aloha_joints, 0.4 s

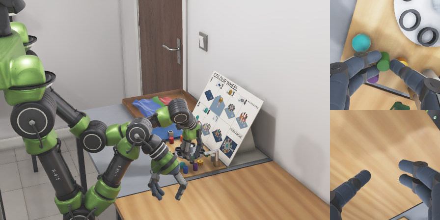R joints 12 8 142 -17 -108 -162, 446 -325 142, 9 1 -100, -77 64 -7, 40, tips 0 -29 145, 12 27 146, -12 28 147. L joints -23 36 79 -26 -83 -141, 681 17 49, 0 0 -100, 94 35 0, 11, tips 0 14 145, 12 -14 147, -12 -14 146. Torso joints 507. Base. Camera 15 -1468 972, 32 86 -40, 93 -36 -2
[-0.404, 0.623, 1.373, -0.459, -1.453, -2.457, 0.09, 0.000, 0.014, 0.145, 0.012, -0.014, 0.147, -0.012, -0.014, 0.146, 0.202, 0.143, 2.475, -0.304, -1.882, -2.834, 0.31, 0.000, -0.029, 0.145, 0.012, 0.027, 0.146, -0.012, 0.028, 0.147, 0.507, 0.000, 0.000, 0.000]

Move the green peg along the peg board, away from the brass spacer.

[-0.378, 0.586, 1.477, -0.449, -1.515, -2.505, 0.00, 0.000, 0.010, 0.144, 0.012, -0.009, 0.145, -0.012, -0.012, 0.145, 0.202, 0.143, 2.476, -0.304, -1.882, -2.834, 0.31, 0.000, -0.029, 0.145, 0.012, 0.027, 0.146, -0.012, 0.027, 0.147, 0.507, 0.000, 0.000, 0.000]
